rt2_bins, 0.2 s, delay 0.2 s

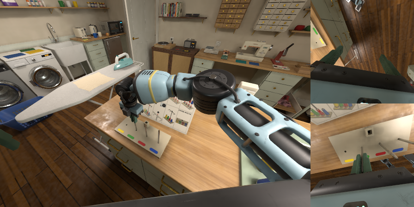R 515 71 119, -1 -1 -100, -60 -80 2, 7. L 280 396 311, 0 0 -100, -43 90 0, 110. Base. Camera 146 -8 566, 74 -7 -67, -10 -100 0

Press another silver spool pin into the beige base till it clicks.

0 128 128 122 128 128 128 255 128 128 128 128 128 128 0 128 128 128
